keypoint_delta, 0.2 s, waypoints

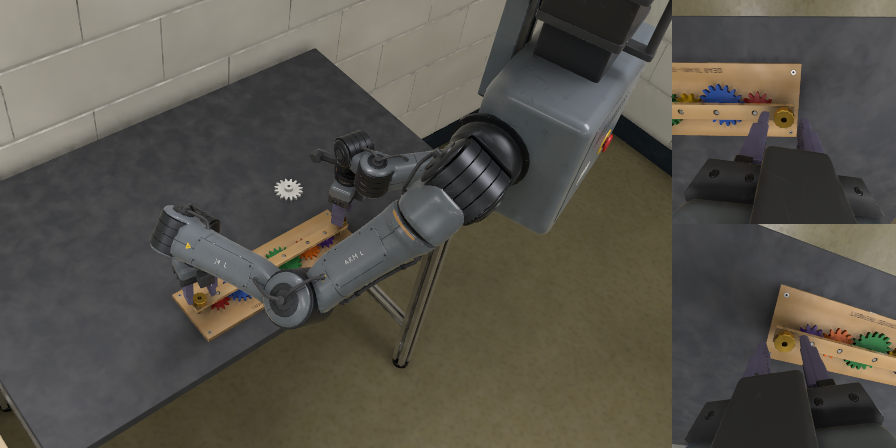R 170 1421 1255, -1 100 1, -40 1 -92, 42. L -130 1421 1006, 0 100 0, -87 1 -49, 40. Base. Camera 2342, 8 76 65, 99 -11 0

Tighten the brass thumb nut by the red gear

R549470495489500533515500463 L448442506490500465510500535 B500500500
